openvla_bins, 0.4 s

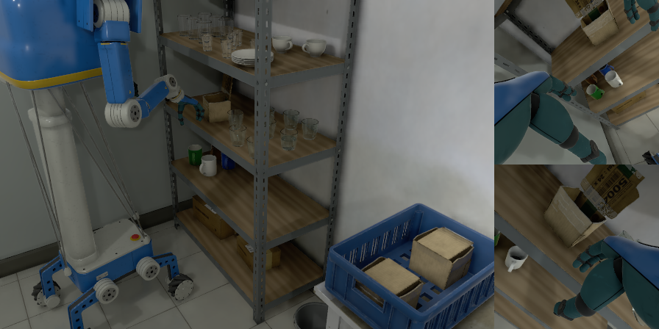R -251 -197 1933, 1 85 53, 81 -31 49, 66, tips 15 6 125, 21 86 126, 4 89 125. L -547 -303 1962, 0 89 46, -73 32 -61, 96, tips 15 12 123, 21 -106 124, 4 -106 125. Base. Camera 771, 0 -89 -46

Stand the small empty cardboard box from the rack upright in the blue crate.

132 119 132 153 172 148 91 128 137 128 128 119 128 128 118 128 128 128 128 128 128 128 255 128 128 128 128 128 128 128 128 128 128 128 128
